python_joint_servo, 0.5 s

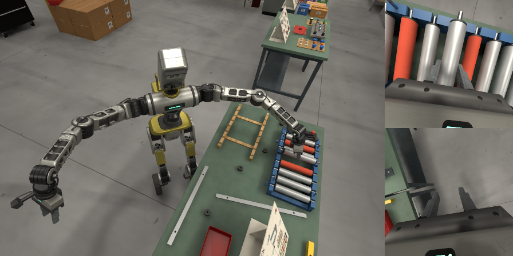R joints 122 54 -117 40 -89 85 30, 526 -613 318, 25 -27 -93, -74 -67 0, 47. L joints 99 64 -124 45 -79 55 27, 499 665 96, 26 27 -93, 71 -70 0, 37. Torso joints 416. Base. Camera 973 -214 1155, -63 24 -74, 33 94 2
right.servo_j([2.129, 0.951, -2.045, 0.697, -1.550, 1.479, 0.521])
right.gripper.move(0.047)
left.servo_j([1.720, 1.123, -2.159, 0.793, -1.376, 0.952, 0.475])
left.gripper.move(0.037)
torso.move(0.416)
base.move(0.000, 0.000, 0.000)

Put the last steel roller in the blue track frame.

right.servo_j([2.129, 0.952, -2.045, 0.697, -1.550, 1.479, 0.521])
left.servo_j([1.686, 1.116, -2.152, 0.781, -1.364, 0.923, 0.482])
left.gripper.move(0.027)
